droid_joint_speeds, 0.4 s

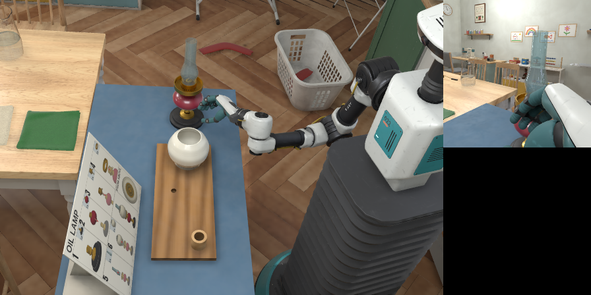R joints -5 17 108 -52 -69 109, 435 -446 969, 65 -38 -66, -4 -88 46, 30, tips 15 24 125, 21 69 125, 4 69 125, -12 70 122, -28 72 109. Torso joints 381. Base. Camera 863 707 2121, -28 -63 -73, -95 31 9

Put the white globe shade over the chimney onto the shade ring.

[-0.02, -0.01, -0.06, -0.05, 0.05, 0.08, 0.69, 0.000, 0.000, 0.000, 0.000, 0.000, 0.000, 0.000, 0.000, 0.000, 0.000, 0.000, 0.000, 0.000, 0.000, 0.000, 0.000, 0.000, 0.000, 0.000]
